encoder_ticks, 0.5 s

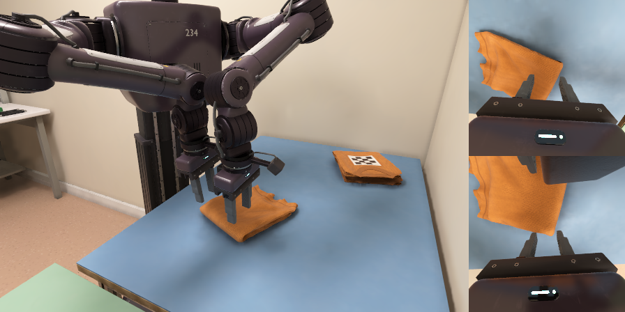R joints 87 26 -106 126 -68 -13 164, 298 -25 71, -1 15 -99, 39 -91 -14, 40. L joints 101 2 -119 91 -68 17 20, 415 2 71, -11 11 -99, 39 -91 -15, 51. Torso joints 736. Base. Camera 887 -313 431, -78 50 -37, 54 84 0
3043,2344,838,3478,1270,1901,3913,40,3198,2070,689,3078,1278,2237,2277,51,736,0,0,2048

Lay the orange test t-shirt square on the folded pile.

3040,2354,834,3478,1274,1898,3906,40,3194,2063,689,3071,1279,2235,2278,52,736,0,0,2048
